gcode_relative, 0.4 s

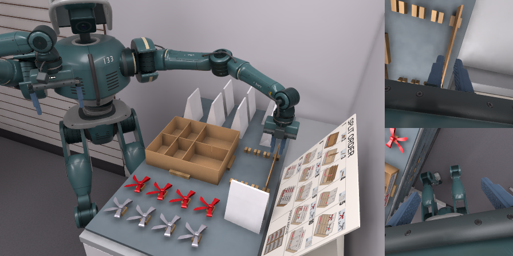R 330 -123 307, 0 0 -100, 0 -100 0, 110. L 538 558 103, 0 1 -100, 70 71 0, 20. Base. Camera 1239 -61 778, -77 32 -55, 37 93 1

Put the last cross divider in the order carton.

T2 G91 G1 X-0.2 Y0.7 Z-20.7 A-0.5 B-0.2 C-0.4 S19.8
